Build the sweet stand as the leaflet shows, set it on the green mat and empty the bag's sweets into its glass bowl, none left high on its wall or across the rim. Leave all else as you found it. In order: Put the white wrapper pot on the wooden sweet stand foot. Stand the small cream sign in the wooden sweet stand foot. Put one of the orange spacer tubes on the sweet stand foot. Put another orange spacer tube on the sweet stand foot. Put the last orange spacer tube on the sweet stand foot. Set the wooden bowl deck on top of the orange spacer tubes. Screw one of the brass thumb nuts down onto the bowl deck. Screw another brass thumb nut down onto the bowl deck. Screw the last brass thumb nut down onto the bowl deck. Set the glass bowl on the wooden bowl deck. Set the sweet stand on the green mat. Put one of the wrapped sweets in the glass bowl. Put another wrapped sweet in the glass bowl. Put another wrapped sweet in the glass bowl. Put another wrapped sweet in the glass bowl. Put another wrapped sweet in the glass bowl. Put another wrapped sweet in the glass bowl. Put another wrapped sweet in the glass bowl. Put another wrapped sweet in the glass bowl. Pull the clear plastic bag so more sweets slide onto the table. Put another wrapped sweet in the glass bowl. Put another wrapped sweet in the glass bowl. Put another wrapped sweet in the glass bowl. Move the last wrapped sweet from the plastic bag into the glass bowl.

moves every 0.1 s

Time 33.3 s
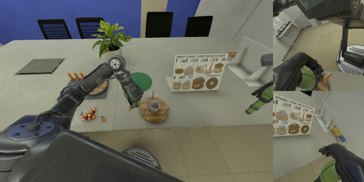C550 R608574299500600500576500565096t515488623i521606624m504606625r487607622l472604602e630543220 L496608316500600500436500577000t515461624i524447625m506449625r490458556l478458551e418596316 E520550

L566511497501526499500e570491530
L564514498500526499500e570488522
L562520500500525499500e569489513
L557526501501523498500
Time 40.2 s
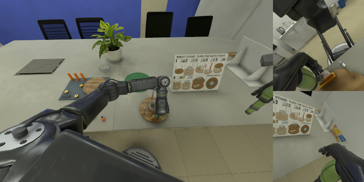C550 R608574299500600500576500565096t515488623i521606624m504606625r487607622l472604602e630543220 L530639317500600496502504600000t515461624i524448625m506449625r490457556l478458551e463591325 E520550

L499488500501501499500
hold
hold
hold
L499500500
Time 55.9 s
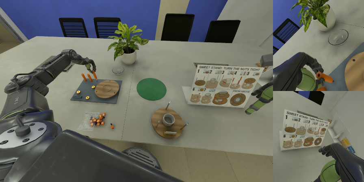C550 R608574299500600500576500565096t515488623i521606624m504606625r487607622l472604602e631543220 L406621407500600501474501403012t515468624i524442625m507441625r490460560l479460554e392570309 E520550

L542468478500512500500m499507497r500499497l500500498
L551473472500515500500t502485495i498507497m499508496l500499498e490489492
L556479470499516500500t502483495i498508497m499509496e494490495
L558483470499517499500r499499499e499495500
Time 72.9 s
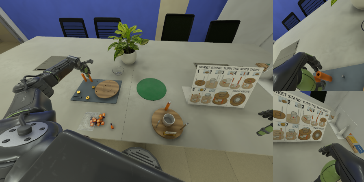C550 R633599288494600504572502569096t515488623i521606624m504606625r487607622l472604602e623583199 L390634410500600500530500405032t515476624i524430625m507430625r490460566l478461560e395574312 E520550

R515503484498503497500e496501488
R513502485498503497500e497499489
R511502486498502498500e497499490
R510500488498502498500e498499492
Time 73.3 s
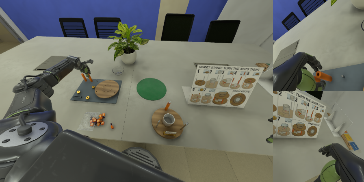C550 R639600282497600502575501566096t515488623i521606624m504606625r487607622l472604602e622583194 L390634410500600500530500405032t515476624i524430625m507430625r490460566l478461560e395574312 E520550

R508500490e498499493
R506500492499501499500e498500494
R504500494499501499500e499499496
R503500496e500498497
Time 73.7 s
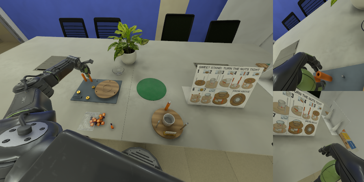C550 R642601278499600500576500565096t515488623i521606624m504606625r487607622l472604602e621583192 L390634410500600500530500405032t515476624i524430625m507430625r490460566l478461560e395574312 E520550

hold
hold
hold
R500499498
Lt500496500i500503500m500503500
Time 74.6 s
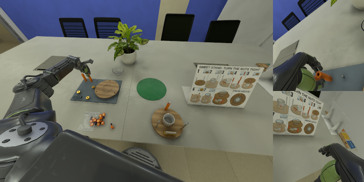C550 R643601278500600500576500564096t515488623i521606624m504606625r487607622l472604602e621583191 L390634410500600500530500405021t515471624i524435625m507435625r490460566l478461560e395574312 E520550

Lt500496500i500504500m500504500
Lt500496500i500505500m500504500
Lt500496500i500505500m500504500
Lt500501500i500505500m500499500
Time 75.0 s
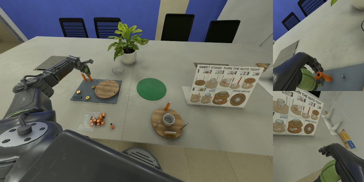C550 R643601278500600500576500564096t515488623i521606624m504606625r487607622l472604602e621583191 L390634410500600500530500405014t515468625i524440626m507438625r490460566l478461560e395574312 E520550

Lt500498500i500501500m500501500
Lt501490497i499503498m499504498r500500499l501500499
Lt501485496i499504498m499506498r500500497l501500497
L500498499
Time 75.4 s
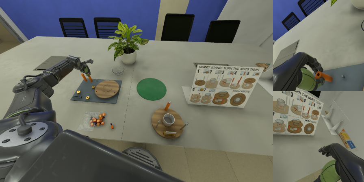C550 R643601278500600500576500564096t515488623i521606624m504606625r487607622l472604602e621583191 L390634410500600500530500405012t515466624i524440625m506438625r490460564l479461558e395574312 E520550

L500490499i499506498m500506498r500500497
R500499499 L500480499r500500497l501499497
L500473499t501489496
L502471499500502500500r500500497
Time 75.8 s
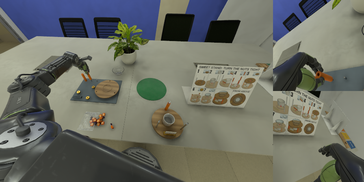C550 R643601278500600500576500564096t515488623i521606624m504606625r487607622l472604602e621583191 L390626410500600500530500405012t515466624i524440625m506438625r490460561l479460555e394572311 E520550

L509464494500505500500r500500497l500500498
L518457488500508500500
L531455480500511500500t501488496i499507498m500507497r500499497l500500498
L543458473500513500500t501486496l500499498
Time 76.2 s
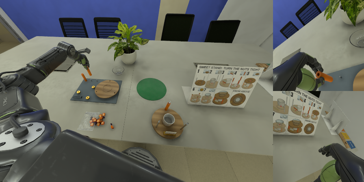C550 R643601278500600500576500564096t515488623i521606624m504606625r487607622l472604602e621583191 L398611405500600500520500402012t515466624i524440625m506438625r490460558l479460553e389566306 E520550

L550464468500515499500t501485495i498508498m500508497
L554470466500516499500t501484495m500509497r499499499
L556476464499516500500i498508497r499498499l500499499
L557479464499516499500
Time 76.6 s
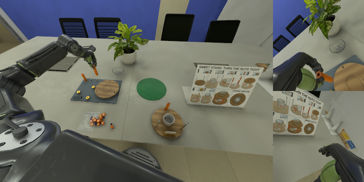C550 R643601278500600500576500564096t515488623i521606624m504606625r487607622l472604602e621583191 L423598390499600501494501400012t515466624i524441625m507439626r490458556l478459551e383562301 E520550

R500499500500500499500 L558481464499517499500
L558484463499517499500e502495504
L559486463499518499500e505499507
L559487463500518499500e509502512
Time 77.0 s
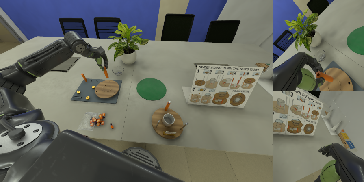C550 R643601278501600500576500564096t515488623i521606624m504606625r487607622l472604602e621583192 L448592375500600501469501405012t515466624i524441625m507439626r490458556l478458551e384561302 E520550

L559489463499519499500
L558489463499519500500
L559489463499519499500
L559490463499518499500
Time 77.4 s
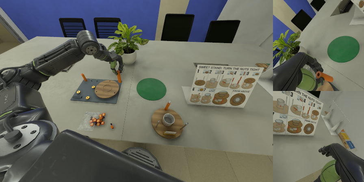C550 R643601278500600500576500564096t515488623i521606624m504606625r487607622l472604602e621583191 L473587359500600500444500417012t515466624i524441625m507439626r490458556l478458551e391563310 E520550

L558491463500518499500
L558491463500519500500
L558491463500519500500e542501530
L557492463500518499500
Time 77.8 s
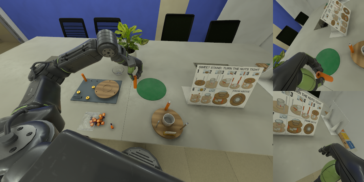C550 R643601278501600500576500564096t515488623i521606624m504606625r487607622l472604602e620583191 L499584343499600501424500435012t515466624i524441625m507439626r490458556l478458551e407565323 E520550

L557492463499517499500
L557492463499517499500
L557492463500517499500
L556492463500517499500
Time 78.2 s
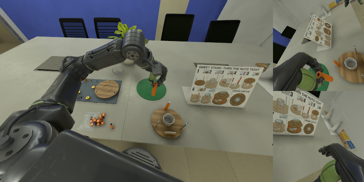C550 R642601278500600500576500564096t515488623i521606624m504606625r487607622l472604602e620583191 L524581328500600500410500457012t515466624i524441625m507439626r490458556l478458551e431565333 E520550

L557491462500516499500
L556490463500516499500
L556489463500515499500
L556488463500514499500
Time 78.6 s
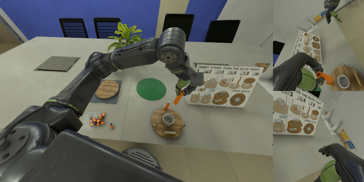C550 R642601278500600500577500564096t515488623i521606624m504606625r487607622l472604602e620583191 L549577312499600500402500479012t515466624i524441625m507439626r490458556l478458551e458562335 E520550

L551486466500513499500
L544485470500511499500
L533482478500508499500e536482488
L521481486500506499500e522478491
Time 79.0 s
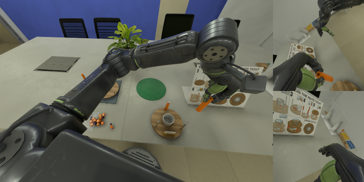C550 R642601278500600500577500564096t515488623i521606624m504606625r487607622l472604602e620583192 L567571301499600500400499494012t515466624i524441625m507439626r490457556l478458551e478555330 E520550

L509486493i499507498m499509496e511484495
L501493498500501499500e504494498
Le502500499
hold
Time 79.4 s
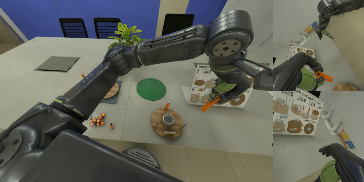C550 R642601278500600500576500564096t515488623i521606624m504606625r487607622l472604602e620583191 L568569300500600500400500496011t515466624i524441625m506439625r490457556l478458551e481551329 E520550

L499499499
hold
R498499499
R497498500 L497500500
R497498500
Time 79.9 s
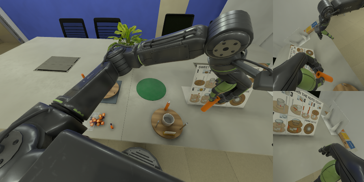C550 R642601278500600500577500564096t515488623i521606624m504606625r487607622l472604602e620583192 L568569300500600500400500496011t515466624i524441625m506439625r490457556l478458551e481552329 E520550

hold
hold
hold
R499502499e500505500 L498501499e501501499
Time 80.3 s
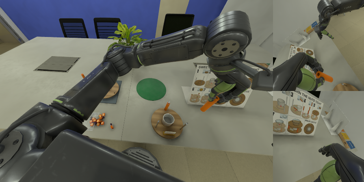C550 R642601278500600500576500564096t515488623i521606624m504606625r487607622l472604602e620583192 L568569300500600500400500496011t515466624i524441625m506439625r490457556l478458551e481552329 E520550

R499508500e500511500 L498508499e501507499
R498515500e500518500 L498516499e501516499
R499521500e499522499 L499521500e501521499
R499525499e498525498 L499525500e501524500
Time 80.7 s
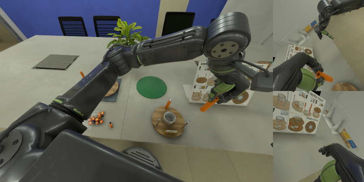C550 R642602278500600500576500564096t515488623i521606624m504606625r487607622l472604602e620582192 L568570300500600500400500496011t515466624i524441625m506439625r490457556l478458551e481550329 E520550

R499522499e499523499 L499522500e501522500
R498520499e499522499 L498521499e501522499
R498519500e499521499 L498519499e501520499
R499517500e500519500 L499517499e502518499
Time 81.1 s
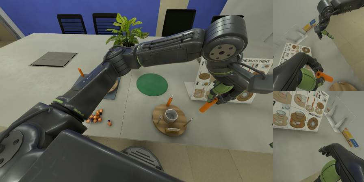C550 R642603278500600500576500564096t515488623i521606624m504606625r487607622l472604602e619583191 L568571300500600500400500496011t515466624i524441625m506439625r490457556l478458551e480552329 E520550

R499517500e500520500 L499517500e502518499
R499518499e500520499 L499518499e502519499
R499519499e500521499 L498518499e501520499
R499517499e500521500 L498517499e502519499
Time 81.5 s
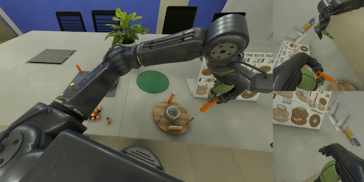C550 R642602278500600500576500564096t515488623i521606624m504606625r487607622l472604602e620582191 L568570300500600500400500495011t515466624i524441625m506439625r490457556l478458551e481551329 E520550

R498512500e501518501 L499512500e502515499
L499505500e502508499
hold
hold
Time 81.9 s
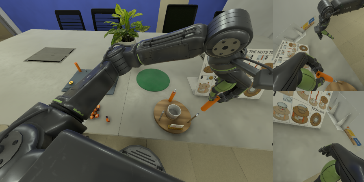C550 R641600278500600500577500564096t515488623i521606624m504606625r487607622l472604602e620582192 L568568300500600500400500496011t515466624i524441625m506439625r490457556l478458551e481551329 E520550

hold
hold
L498507498501500499500t500485495i498508497m500510495
L496513497502500498500
L496515497501500498500
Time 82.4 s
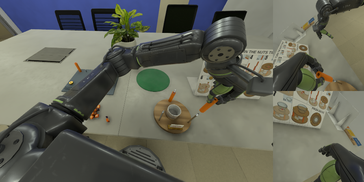C550 R641601278500600500576500564096t515488623i521606624m504606625r487607622l472604602e620583192 L568572300501600502400501496011t515467624i524441625m507439625r490457556l478458551e480553330 E520550

L497512498
L498508499
hold
hold
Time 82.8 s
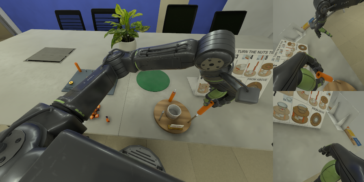C550 R642601278500600500576500564096t515488623i521606624m504606625r487607622l472604602e620583192 L567576300502600502400502496012t515467624i524441625m507439625r490457556l478458551e479556330 E520550

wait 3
L499498500
hold
hold
L499499500
hold
hold
L499501499
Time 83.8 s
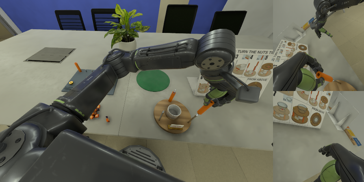C550 R642601278500600500576500564096t515488623i521606624m504606625r487607622l472604602e620583192 L568575300502600502400502496012t515467624i524441625m507439625r490457556l478458551e479556330 E520550

L499503499
L499504499
L499504500
L498504500
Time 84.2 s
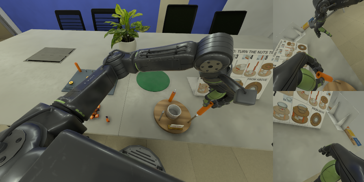C550 R642601278500600500576500564096t515488623i521606624m504606625r487607622l472604602e620583192 L568577300502600502400502496012t515467624i524441625m507439625r490457556l478458551e479557330 E520550

L498504500
L499503500
L499503500
L499504499
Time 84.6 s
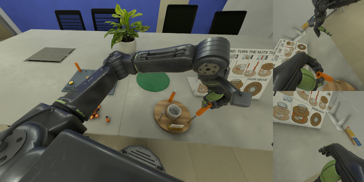C550 R642601278500600500576500564096t515488623i521606624m504606625r487607622l472604602e620583192 L568579300502600502400502496012t515467624i524441625m507439625r490457556l478458551e478558330 E520550

L498504499
hold
hold
hold
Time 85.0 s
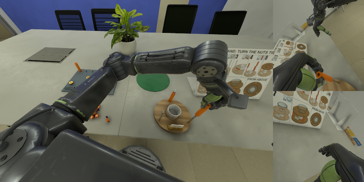C550 R642601278500600500576500564096t515488623i521606624m504606625r487607622l472604602e620583192 L567580300502600502400502496012t515467624i524441625m507439625r490457556l478458551e478559330 E520550

L499508500
L499517500
L499525500500500499500
L499528499
